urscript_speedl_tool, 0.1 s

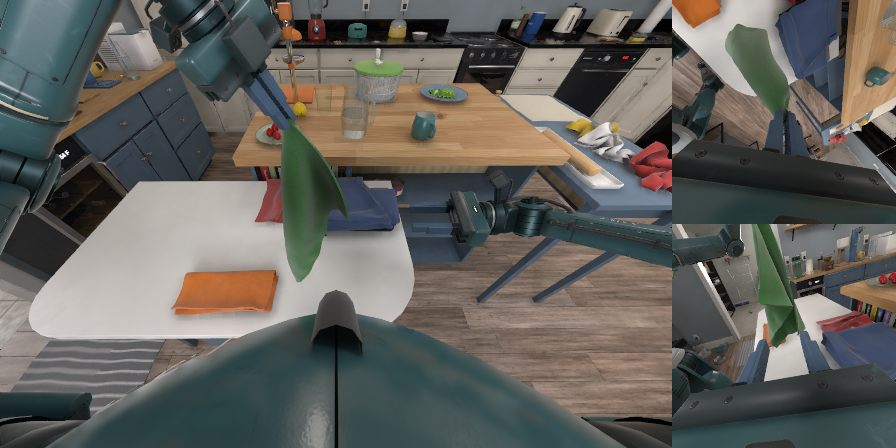R 171 349 323, -98 13 12, 12 -1 99, 44. L -77 144 334, 43 88 20, 53 -42 74, 5. Base. Head 0 49. Camera 1401, 0 75 66, 100 0 0

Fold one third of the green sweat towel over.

speedl(in_tool([0.012, 0.001, 0.041, -0.02, 0.11, -0.02]), a=5) # right
rq_move(154) # right
speedl(in_tool([0.006, 0.004, 0.000, 0.04, -0.01, 0.54]), a=5) # left
rq_move(255) # left
set_base([0.000, 0.000, 0.00])
set_head([0.00, 0.00])
